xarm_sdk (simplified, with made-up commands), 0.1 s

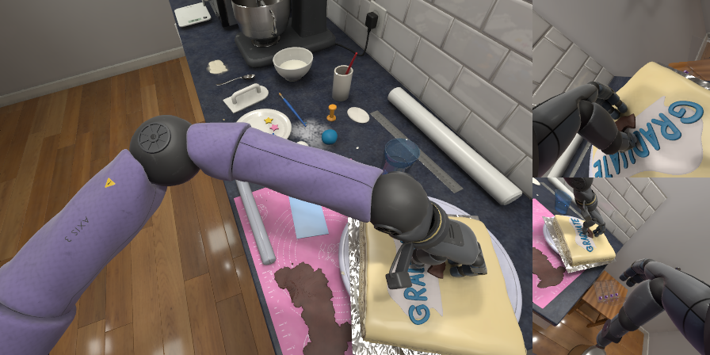R 414 11 226, 0 0 -100, 100 0 0, 83, tips 17 -11 104, 26 92 107, 7 92 107. L 675 200 99, 9 4 -100, -89 45 -6, 36, tips 17 -14 105, 26 -66 107, 7 -66 107. Camera 411 131 566, 11 59 -80, 94 -32 -11
right.set_servo_cartesian([414.1, 10.6, 225.5, -179.9, 0.1, 89.9])
right.set_gripper_position(850)
right.move_thumb(16.7, -10.8, 104.2)
right.move_index(26.3, 91.7, 106.6)
right.move_middle(7.2, 91.7, 106.6)
left.set_servo_cartesian([674.6, 199.8, 98.6, -176.3, 4.2, -116.7])
left.set_gripper_position(367)
left.move_thumb(16.7, -14.5, 105.2)
left.move_index(26.3, -65.7, 106.5)
left.move_middle(7.2, -65.7, 106.5)

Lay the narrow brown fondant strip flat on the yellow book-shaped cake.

right.set_servo_cartesian([414.1, 10.7, 225.5, -180.0, 0.0, 89.9])
left.set_servo_cartesian([674.7, 200.3, 102.1, -176.3, 4.2, -116.6])
left.set_gripper_position(370)
left.move_thumb(16.8, -14.1, 105.2)
left.move_index(26.3, -65.8, 106.5)
left.move_middle(7.2, -65.8, 106.5)
